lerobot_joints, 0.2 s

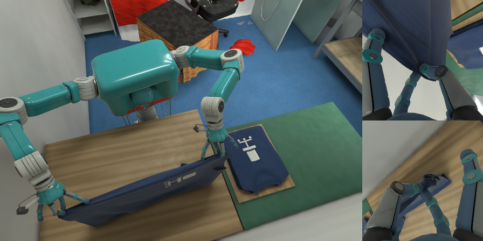R joints 120 85 -104 86 -80 65 27, 581 -454 334, 56 -4 -83, -83 5 -56, 0, tips 0 -8 121, 75 0 122, 0 4 119, -84 0 118. L joints 113 52 -85 82 -91 73 -128, 621 169 336, 57 -3 -82, -82 7 -57, 1, tips 0 2 122, 75 0 122, 0 -12 124, -75 0 122. Torso joints 372. Base. Camera 837 -105 1132, -46 21 -86, 41 91 0
{"right_j1.pos": 119.7, "right_j2.pos": 85.4, "right_j3.pos": -104.5, "right_j4.pos": 86.2, "right_j5.pos": -79.8, "right_j6.pos": 64.7, "right_j7.pos": 27.1, "right_grip.pos": 0, "right_thumb_x.pos": 0.0, "right_thumb_y.pos": -8.0, "right_thumb_z.pos": 120.7, "right_index_x.pos": 75.5, "right_index_y.pos": 0.0, "right_index_z.pos": 121.7, "right_middle_x.pos": 0.0, "right_middle_y.pos": 4.1, "right_middle_z.pos": 118.7, "right_ring_x.pos": -83.5, "right_ring_y.pos": 0.0, "right_ring_z.pos": 118.4, "left_j1.pos": 113.4, "left_j2.pos": 52.2, "left_j3.pos": -84.6, "left_j4.pos": 82.0, "left_j5.pos": -91.5, "left_j6.pos": 73.4, "left_j7.pos": -128.1, "left_grip.pos": 1, "left_thumb_x.pos": 0.0, "left_thumb_y.pos": 2.5, "left_thumb_z.pos": 122.4, "left_index_x.pos": 75.3, "left_index_y.pos": 0.0, "left_index_z.pos": 121.7, "left_middle_x.pos": 0.0, "left_middle_y.pos": -12.3, "left_middle_z.pos": 123.6, "left_ring_x.pos": -75.5, "left_ring_y.pos": 0.0, "left_ring_z.pos": 121.9, "t1.pos": 371.9, "forward.pos": 0.0, "left.pos": 0.0, "turn_left.pos": 0.0}

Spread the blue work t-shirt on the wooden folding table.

{"right_j1.pos": 117.3, "right_j2.pos": 84.7, "right_j3.pos": -104.8, "right_j4.pos": 86.0, "right_j5.pos": -80.6, "right_j6.pos": 61.9, "right_j7.pos": 27.5, "right_grip.pos": 0, "right_thumb_x.pos": 0.0, "right_thumb_y.pos": 17.8, "right_thumb_z.pos": 98.8, "right_index_x.pos": 75.8, "right_index_y.pos": 0.0, "right_index_z.pos": 122.0, "right_middle_x.pos": 0.0, "right_middle_y.pos": -27.5, "right_middle_z.pos": 87.4, "right_ring_x.pos": -83.6, "right_ring_y.pos": 0.0, "right_ring_z.pos": 118.4, "left_j1.pos": 111.4, "left_j2.pos": 51.6, "left_j3.pos": -85.1, "left_j4.pos": 81.9, "left_j5.pos": -93.2, "left_j6.pos": 71.2, "left_j7.pos": -127.4, "left_grip.pos": 0, "left_thumb_x.pos": 0.0, "left_thumb_y.pos": -26.5, "left_thumb_z.pos": 95.4, "left_index_x.pos": 75.1, "left_index_y.pos": 0.0, "left_index_z.pos": 121.8, "left_middle_x.pos": 0.0, "left_middle_y.pos": 30.1, "left_middle_z.pos": 81.3, "left_ring_x.pos": -75.6, "left_ring_y.pos": 0.0, "left_ring_z.pos": 121.7, "t1.pos": 371.9, "forward.pos": 0.0, "left.pos": 0.0, "turn_left.pos": 0.0}
